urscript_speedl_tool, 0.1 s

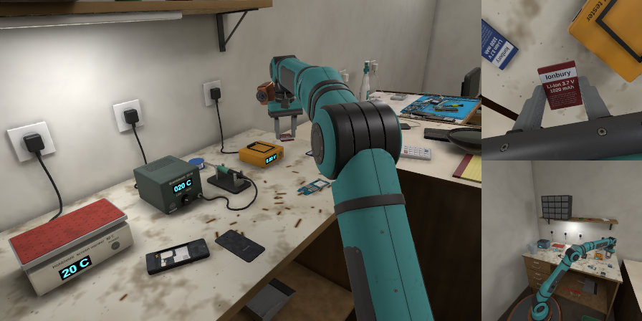R 130 363 1003, 0 100 0, -99 0 -11, 45. Camera 424, -3 41 91, 100 8 0

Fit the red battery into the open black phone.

speedl(in_tool([0.169, 0.161, 0.002, 0.01, -0.03, -0.72]), a=5)
rq_move(162)
